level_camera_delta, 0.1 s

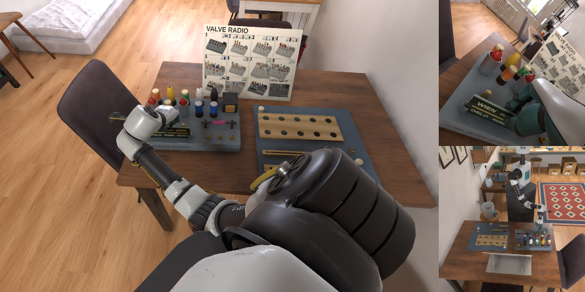R -175 595 512, 5 99 15, 16 -15 98, 0, tips 15 38 124, 24 51 126, 6 54 126, -10 43 56, -22 42 50. Base. Head -49 53. Camera 698, 2 81 59, 100 -2 0

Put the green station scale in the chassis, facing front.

R500503499500500500500t503513495i498492497m500496498r500499500l501500500 B500500500 E500500
